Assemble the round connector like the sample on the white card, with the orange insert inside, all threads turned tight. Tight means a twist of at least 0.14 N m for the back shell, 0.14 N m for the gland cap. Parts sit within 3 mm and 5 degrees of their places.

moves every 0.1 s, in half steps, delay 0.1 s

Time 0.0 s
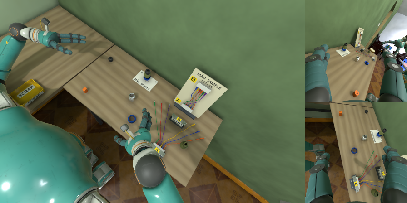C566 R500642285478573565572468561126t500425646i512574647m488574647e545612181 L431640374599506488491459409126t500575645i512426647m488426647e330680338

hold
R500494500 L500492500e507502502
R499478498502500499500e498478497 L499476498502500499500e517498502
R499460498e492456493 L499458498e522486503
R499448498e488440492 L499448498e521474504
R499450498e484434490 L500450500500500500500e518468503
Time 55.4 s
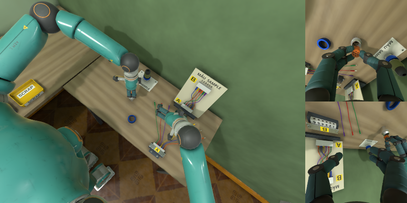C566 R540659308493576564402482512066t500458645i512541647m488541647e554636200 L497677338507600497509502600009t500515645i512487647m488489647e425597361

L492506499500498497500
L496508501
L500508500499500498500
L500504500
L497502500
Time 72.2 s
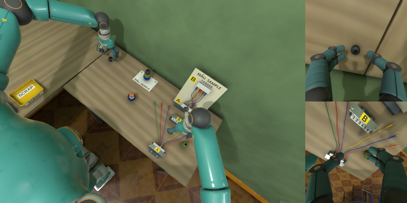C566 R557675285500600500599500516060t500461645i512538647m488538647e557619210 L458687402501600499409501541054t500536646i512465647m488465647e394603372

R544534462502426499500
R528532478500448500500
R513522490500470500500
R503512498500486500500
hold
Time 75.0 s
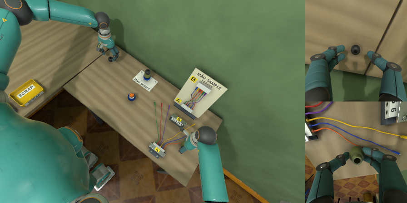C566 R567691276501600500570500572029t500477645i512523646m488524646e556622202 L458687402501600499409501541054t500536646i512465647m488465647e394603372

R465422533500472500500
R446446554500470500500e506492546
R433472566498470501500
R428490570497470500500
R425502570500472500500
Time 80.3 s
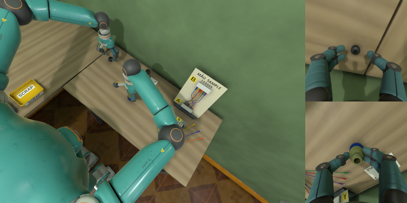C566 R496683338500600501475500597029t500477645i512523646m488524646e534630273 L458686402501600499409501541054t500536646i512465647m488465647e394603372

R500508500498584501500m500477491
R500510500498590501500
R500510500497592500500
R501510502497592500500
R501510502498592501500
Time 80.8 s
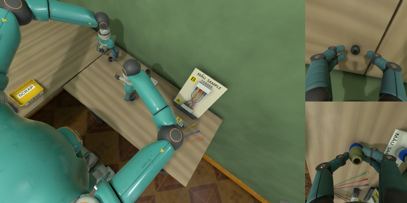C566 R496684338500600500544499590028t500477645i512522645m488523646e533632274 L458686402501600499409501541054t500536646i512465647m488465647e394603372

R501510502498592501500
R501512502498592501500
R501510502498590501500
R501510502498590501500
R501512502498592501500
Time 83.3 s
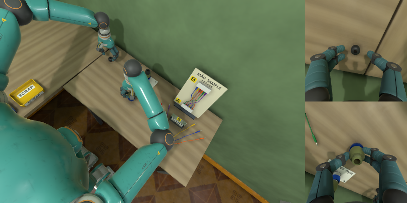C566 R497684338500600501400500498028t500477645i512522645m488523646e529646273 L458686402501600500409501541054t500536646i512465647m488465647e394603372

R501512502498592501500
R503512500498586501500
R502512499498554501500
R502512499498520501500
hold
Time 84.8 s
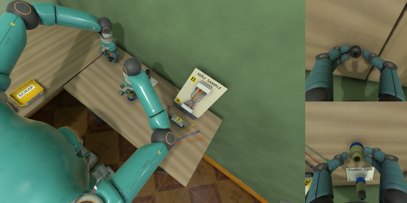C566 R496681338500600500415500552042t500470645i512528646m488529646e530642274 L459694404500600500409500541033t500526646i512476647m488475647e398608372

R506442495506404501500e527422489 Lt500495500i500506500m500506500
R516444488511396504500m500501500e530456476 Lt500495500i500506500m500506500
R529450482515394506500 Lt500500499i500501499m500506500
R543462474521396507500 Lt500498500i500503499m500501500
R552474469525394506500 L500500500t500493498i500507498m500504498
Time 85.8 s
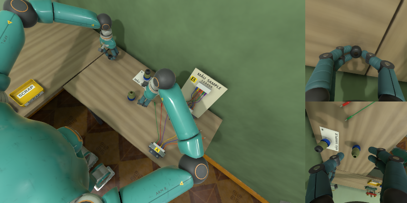C566 R514662327479595523476517405059t500462645i512537646m488538646e551629247 L459687404500600501409499542021t500521646i512482647m488484647e396604372

R551506467545412489500 L522420467500506500500e500454487
R552504469548414487500 L533440448500506500500e510462490
R553504470550416483500 L542464434498506501500
R552504469553418480500 L548484426498506501500
R552504469555420476500e495536445 L550496422500506500500
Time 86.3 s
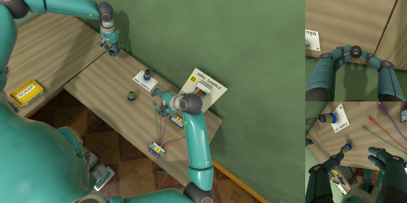C566 R528663318462585538553553434059t500462645i512537646m488538646e555637226 L466669393500600501412499548021t500521646i512482647m488484647e397594369

R552504469557424472500e492538455 L550504422500506500500
R552504469559424468500 L552506420499506498500
R550506470558428467500 L554506416497506500500
R541504475546442471500 L554504414500506500500
R529502482534458478500 L554506414500506500500
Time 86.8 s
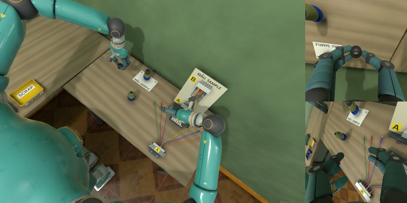C566 R542664310451573548587547516059t500462645i512537646m488538646e553645213 L480669371500600500415500553021t500520646i512482647m488484647e408591366

R515500493518476488500 L555506415499506498500
R506502498508490494500 L554506416499506498500
L547504424500506500500
L540502435500504500500e546492471
L526502456
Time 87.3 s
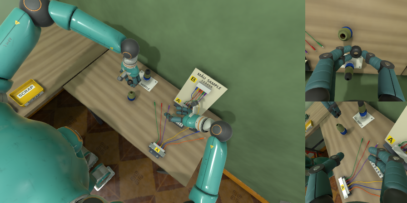C566 R546664308448570550585533542059t500462645i512537646m488538646e553647212 L494670348500600501418499558021t500520646i512482647m488484647e423591359

L516502475499502498500
L507500489
L503500498
hold
hold
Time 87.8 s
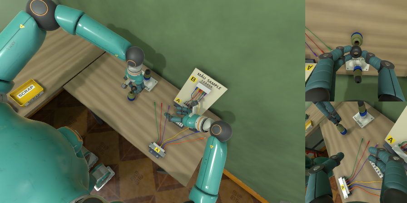C566 R546664308449570550585533541059t500462645i512537646m488538646e553647212 L499670341500600500419500559021t500520646i512482647m488484647e428590356

hold
hold
L500500500501500502500
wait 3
L499502498498500501500
L498504497492500503500
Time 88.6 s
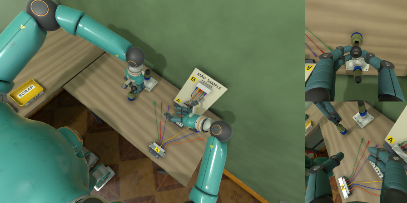C566 R546664308449570550585533541059t500462645i512537646m488538646e553647212 L499671341500600501419499559021t500520646i512482647m488484647e429590356

L496504495488500507500
L495504497487500510500
L493506495489500509500
L493506495488500507500
L496506495488500507500
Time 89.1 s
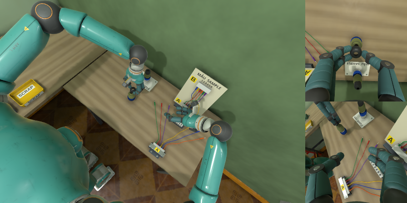C566 R546664308449570550585533541059t500462645i512537646m488538646e553647212 L497672340493599492419500559021t500520646i512482647m488484647e430594356

L498508497491500507500
L499508498
L497506500498500501500
L497504500
L499504498
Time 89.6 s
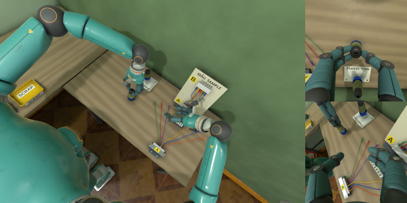C566 R546664308449570550585533541059t500462645i512537646m488538646e553647212 L496673339489598485419500559021t500520646i512482647m488484647e431597357

L499502498
L498502497
L498500497503500498500
L498500497509500495500
L498502497514500492500
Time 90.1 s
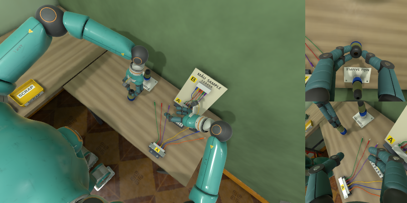C566 R546664308449570550585533541059t500462645i512537646m488538646e553647212 L496674338490598485419500559021t500520646i512482647m488484646e430597357

L498502497514500489500
L499502496513500490500
L499506498508500494500
L500510500
L501506502502500499500
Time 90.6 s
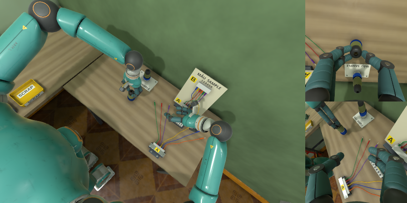C566 R546664307449570550585533541059t500462645i512537646m488538646e553647212 L495675338497600496419500559021t500521646i512482647m488484646e428593357

Lt500489496i500510497m500507498
Lt500488495i500512496m500508497
Lt500486495m500509497
L500504500500510500500t500482493i500516494m500512495
L500508500498544501500t500479491i500519493m500516494
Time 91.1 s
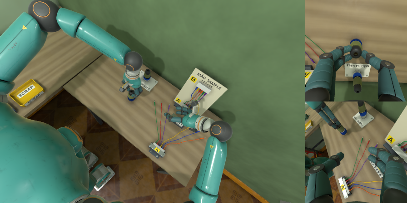C566 R546664307449570550585533541059t500462645i512537646m488538646e553647212 L496675338498600497420500559020t500520645i512482647m488484646e428593357

L500510500498574501500t500478491
R500500500 L498512501501586502500
L498514501501590502500i500519493
L498514501500590503500
L498514501500588503500
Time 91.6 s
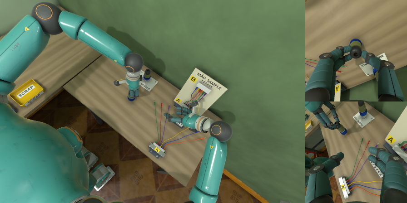C566 R546664307449570550585533541059t500462645i512537646m488538646e553647212 L496676338497600500477500597019t500520645i512482647m488484646e429596358

L498514501500588503500
L498514501500590503500
L500514503498590501500
L498514504498588501500
L498514504501588502500
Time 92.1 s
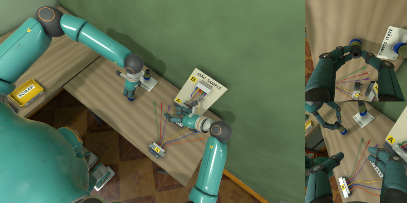C566 R546664307449570550585533541059t500462645i512537646m488538646e553647212 L496676337498600502556500583019t500519645i512482647m488484646e429599359

L498514501501588502500
L500512503500588503500
L500512503500590503500
L500512503500588500500
L498512501500588500500
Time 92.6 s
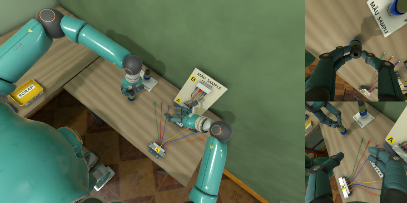C566 R546664307449570550585533541059t500462645i512537646m488538646e553647212 L496676337499600504599500515019t500519645i512482647m488484646e428602360

L498514501498588501500
L498512501498590501500
L500512503500590500500
L500512503501588502500
L498510501500588503500
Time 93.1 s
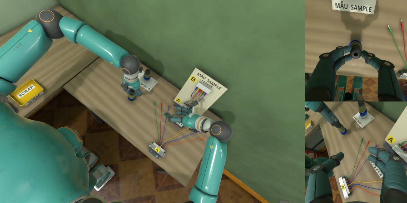C566 R546664307449570550585533541059t500462645i512537646m488538646e553647212 L496676337503600503578500438019t500520645i512482647m488484646e426605362

L498512501498590501500
L498512501498588501500
L498510501498588501500
L500510500498588501500
L500512500500590500500
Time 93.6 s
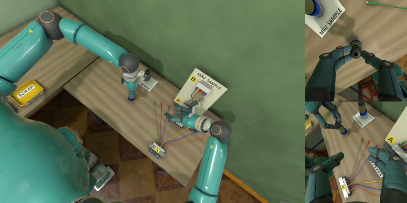C566 R546664307449570550585533541059t500462645i512537646m488538646e553647212 L496676337504600500508500400019t500520645i512482647m488484646e424608363

L498512501500590500500
L498512501500590503500
L498512501500588503500
L500512500498590501500
L500512500498590501500
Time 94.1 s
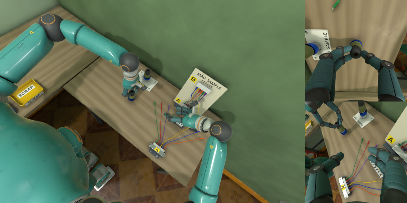C566 R546664307449570550585533541059t500462645i512537646m488538646e553647212 L496676337503600498432500426019t500520645i512482647m488484646e424610364

L500514500500590503500
L500514500500588503500
L500512500498588501500
L500514500498578501500
L500514500498546501500
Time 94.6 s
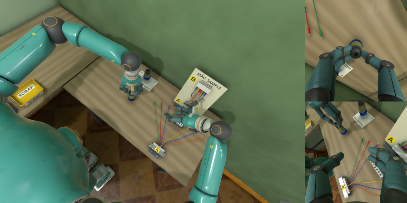C566 R546664307449570550585533541059t500462645i512537646m488538646e553647212 L496676338500600497400500499019t500520645i512482647m488484646e425613364

hold
hold
R498498501t500501500i500499500m500499500 L499494498500486503500
R497494502502500503500t500502500m500498500 L499476498497468502500
R492488503506500508500t500506500i500495500m500495500 L501464502484438502500t500481492i500517493m500513495
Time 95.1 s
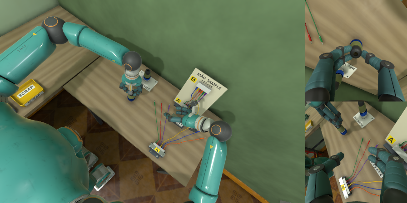C566 R546664308448570550585533541058t500462645i512537646m488538646e553647212 L495675338499600496400499504020t500520645i512482647m488484646e425613364

R487486503507500509500t500502500i500499500m500499500 L498462504471410505500t500485495i500515495m500510497
R485482504509498511500t500506500i500495500m500495500 L497468505460398511500e471500515
R485482504509498511500t500499500i500500501m500500501 L497470505457398516500t500482493i500516494m500512496
R485484504509500511500i500501500m500501500 L498472507455400523500t500480492i500518493m500514495
R484482505509500511500t500497501m500501500 L498472507453402527500t500478490i500520492m500515494
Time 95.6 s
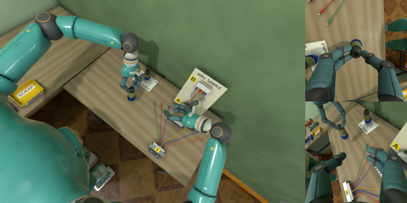C566 R542659309442561554581538545050t500466645i512534647m488534647e552650211 L495665338505594466432478430020t500520645i512482647m488484646e419612367

R484482505509498511500i500501500 L495472507451406534500
R485482504509498511500 L493470508449410538500e464508513
R485482504509500511500 L490470510445412544500e462506513
R484484505509500511500 L490468510443414548500e457506514
R484482505509498511500 L489468512443420551500
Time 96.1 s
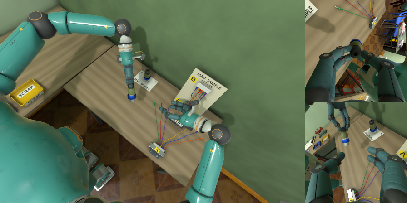C566 R538653310436550559577542548054t500464646i512535647m488535647e551652211 L494656340519572433518431430019t500519645i512482647m488484646e409615370

R484482505509498511500 L486470511440422553500
R484480505509500511500 L486466511437426555500
R483484504509500511500 L484470512432430556500
R484482505509498511500 L484472512430434556500e438500506
R484482505509498511500 L484472512426436559500
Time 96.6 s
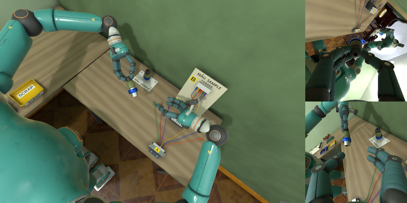C566 R533648312431538562572545553054t500464646i512535647m488535647e549656212 L491647343542543420579440510019t500519645i512482647m488484646e395617374

R482484507509500511500 L486474511424442558500
R482486507509500511500 L488480507421450558500
R483484508510498510500 L489480506419456559500
R482486509510498510500 L489484506418462560500e462490497
R480490511509498511500 L491486505418468560500e469486497
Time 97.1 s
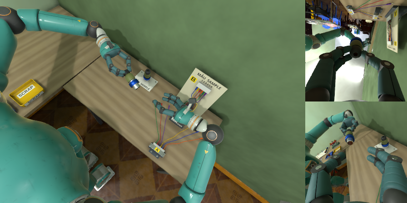C566 R528643314427525564567547558054t500464646i512535647m488535647e547660213 L488640345565516426572519567019t500519645i512482647m488484646e379617374

R480490511509500511500 L492486503416474562500e476486496
R482488512509500511500 L495488504416480562500e485488497
R480492513509498511500 L497492502418484560500e490486497
R480494513509498511500 L498496501416488562500
R480492513507500509500 L497494500419492562500
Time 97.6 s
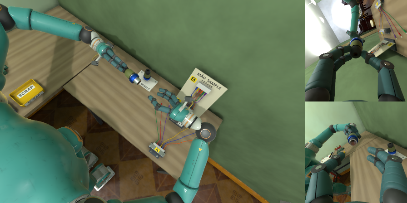C566 R522641317425512564561549562054t500464646i512535647m488535647e544666216 L487637347575502434524592530019t500519645i512482647m488484646e373613373

R480494513509500511500 L497498500420496564500
R481496515509498511500 L498498501419500565500
R482498517509500511500 L500500500419500565500e514476499
R481498515509500511500 L500500500420500566500
R480500513507498509500 L502498499420502566500
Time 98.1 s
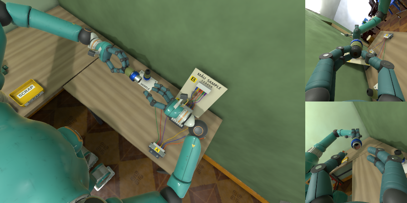C566 R517639322424500565556549567054t500464646i512535647m488535647e540671220 L486636347577499436465583457019t500519645i512482647m488484646e374607372

R480500516506500508500 L500498500420502566500
R479500519504500505500 L500500500420500566500
R478500517 L500500500421500565500e513476497
R481498518 L500500500428500560500
R481498515 L500498500437500553500
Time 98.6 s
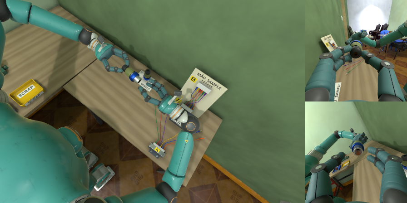C566 R511639326423493564553549569054t500464646i512535647m488535647e537675224 L486636347576499435435501424019t500519645i512482647m488484646e377602372

R486498511 L500500500455500536500
R492500506 L500500500472500522500
R497500502 L500500500486500511500
L500500500495500504500
hold
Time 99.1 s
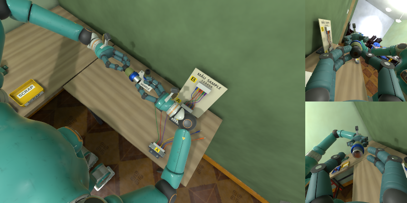C566 R509638328423493564553549569054t500464646i512535647m488535647e536676227 L486636347576499436440462430019t500519645i512482647m488484646e378599371

hold
R500500500 L500498500
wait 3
Re508490491
Re527470479
Re537454473
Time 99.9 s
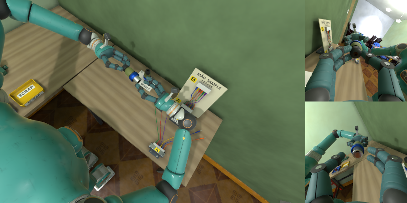C566 R509638329423493564553549569054t500464646i512535647m488535647e537675226 L486636347576499436440462429019t500519645i512482647m488484646e378599371

R500500500e539450472
Re535446477
R498502501e532448479
Re530446483
Re520462489
